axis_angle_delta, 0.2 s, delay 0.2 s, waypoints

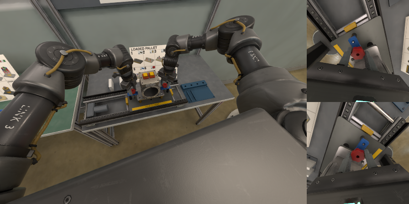R 565 -275 175, 1 6 -100, -78 -62 -5, 39. L 590 -40 176, -3 -6 -100, 70 -72 2, 39. Base. Camera 117 -25 739, 51 -18 -84, -34 -94 0

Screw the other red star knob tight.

right position: -0.1 0.2 0.0; rotation: 0.01 0.07 -1.00 53.4; gripper: 3.0
left position: 0.0 0.1 0.1; rotation: -0.03 -0.09 -1.00 49.9; gripper: 0.0
base: 0.0 0.0 0.0
